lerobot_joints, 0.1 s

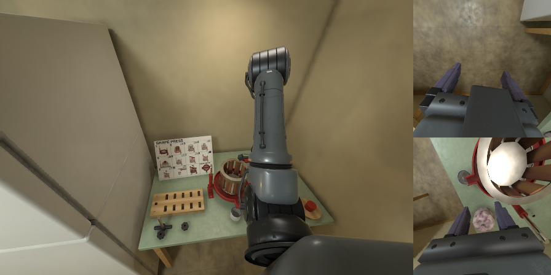R joints -2 137 -109 128 17 15 -104, -43 -565 999, 5 7 -100, 5 -100 -7, 56. L joints -11 -3 -8 118 -16 -108 23, 350 160 851, 0 0 -100, 0 -100 0, 94. Torso joints 557. Base. Head -85 37. Camera 167 -87 1624, 6 -80 -60, -100 -8 0
{"right_j1.pos": -1.6, "right_j2.pos": 136.8, "right_j3.pos": -109.3, "right_j4.pos": 127.8, "right_j5.pos": 16.7, "right_j6.pos": 15.3, "right_j7.pos": -103.9, "right_grip.pos": 59, "left_j1.pos": -11.3, "left_j2.pos": -3.5, "left_j3.pos": -8.4, "left_j4.pos": 118.0, "left_j5.pos": -16.4, "left_j6.pos": -108.0, "left_j7.pos": 23.2, "left_grip.pos": 100, "t1.pos": 556.6, "forward.pos": 0.0, "left.pos": 0.0, "turn_left.pos": 0.0, "pan.pos": -85.4, "tilt.pos": 37.0}

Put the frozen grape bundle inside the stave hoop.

{"right_j1.pos": -0.5, "right_j2.pos": 133.3, "right_j3.pos": -116.3, "right_j4.pos": 126.3, "right_j5.pos": 17.4, "right_j6.pos": 13.5, "right_j7.pos": -102.3, "right_grip.pos": 59, "left_j1.pos": -11.3, "left_j2.pos": -3.5, "left_j3.pos": -8.4, "left_j4.pos": 118.0, "left_j5.pos": -16.4, "left_j6.pos": -108.0, "left_j7.pos": 23.2, "left_grip.pos": 100, "t1.pos": 556.6, "forward.pos": 0.0, "left.pos": 0.0, "turn_left.pos": 0.0, "pan.pos": -85.3, "tilt.pos": 37.1}
